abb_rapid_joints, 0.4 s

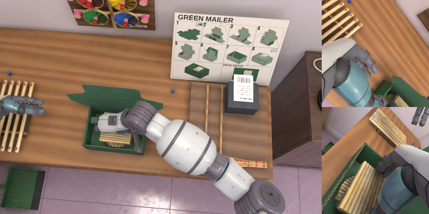R joints 67 14 -65 85 62 -62 -31, 692 179 909, 16 -1 -99, 9 100 0, 111, tips 21 -12 152, 30 119 155, 6 119 155. L joints 50 66 -33 91 91 -66 82, 719 425 1051, 10 -87 -48, -54 -45 71, 55, tips 21 -20 153, 30 -96 155, 6 -96 154. Torso joints 539. Base. Camera 372 -8 2100, 32 1 -95, 2 -100 0
T_ROB_R: MoveAbsJ [67.1,14.3,-64.5,84.7,62.4,-62.2,-30.6], vmax, fine, tool0;
T_ROB_R: g_MoveTo 110.7;
T_ROB_R: Set_thumb [21.1,-11.9,152.4];
T_ROB_R: Set_index [29.9,118.9,154.8];
T_ROB_R: Set_middle [5.9,119.4,154.7];
T_ROB_L: MoveAbsJ [50.2,65.9,-33.3,90.7,91.2,-65.8,82.3], vmax, fine, tool0;
T_ROB_L: g_MoveTo 55.0;
T_ROB_L: Set_thumb [20.9,-20.5,153.1];
T_ROB_L: Set_index [30.1,-95.7,154.5];
T_ROB_L: Set_middle [5.6,-96.1,154.4];
Set_torso [538.7];
Set_base [0.0,0.0,0.0];

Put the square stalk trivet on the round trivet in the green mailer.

T_ROB_R: MoveAbsJ [65.1,14.0,-66.1,81.8,61.7,-58.1,-33.1], vmax, fine, tool0;
T_ROB_R: g_MoveTo 95.5;
T_ROB_R: Set_thumb [21.2,10.4,156.4];
T_ROB_R: Set_index [29.7,104.5,156.2];
T_ROB_R: Set_middle [5.9,112.3,154.8];
T_ROB_L: MoveAbsJ [50.2,66.0,-33.2,90.8,91.3,-65.7,82.3], vmax, fine, tool0;
T_ROB_L: g_MoveTo 54.8;
T_ROB_L: Set_thumb [21.0,-20.2,153.2];
T_ROB_L: Set_index [30.1,-95.8,154.5];
